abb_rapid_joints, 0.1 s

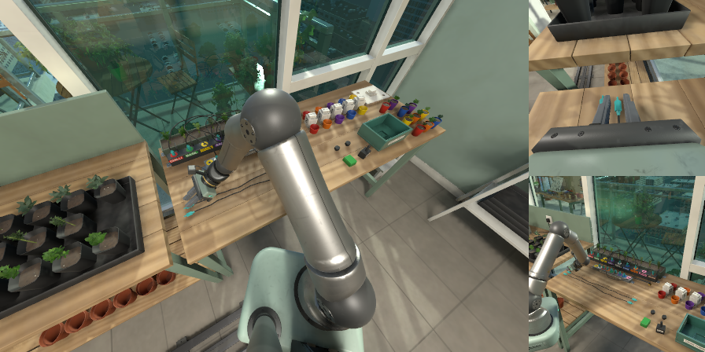R joints -45 42 6 110 78 51 35, 239 513 46, -51 64 -58, 78 63 0, 23. Torso joints 465. Base. Head 11 56. Camera 2 164 665, 55 11 -83, 20 -98 0
MoveAbsJ [-44.7,41.9,6.4,110.1,77.8,50.9,35.5], vmax, fine, tool0;
g_MoveTo 22.6;
Set_torso [465.2];
Set_base [0.0,0.0,0.0];
Set_head [11.5,56.0];

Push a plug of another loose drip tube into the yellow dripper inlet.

MoveAbsJ [-44.6,42.9,6.5,109.9,78.2,50.6,34.6], vmax, fine, tool0;
Set_head [11.6,55.9];
